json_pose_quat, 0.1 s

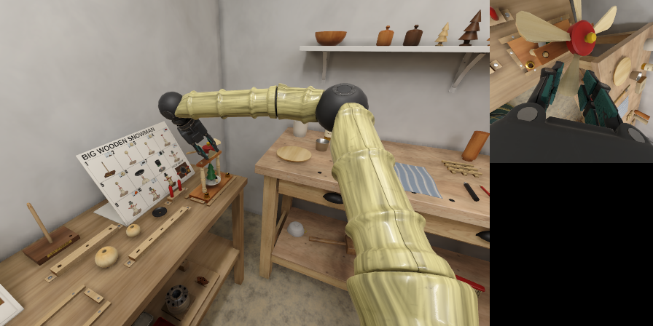R 868 -320 1053, 18 -51 -84, -12 -86 50, 38. Base. Head -31 28. Camera 129 -47 1412, 76 -45 -48, -51 -86 0
{"arm": {"position": [0.868, -0.320, 1.053], "rotation": [0.265, 0.958, -0.032, 0.104], "gripper": 0.038}, "base": [0.000, 0.000, 0.000], "head": [-0.537, 0.496]}

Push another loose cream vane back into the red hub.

{"arm": {"position": [0.873, -0.322, 1.052], "rotation": [0.265, 0.958, -0.031, 0.105], "gripper": 0.000}, "head": [-0.535, 0.497]}
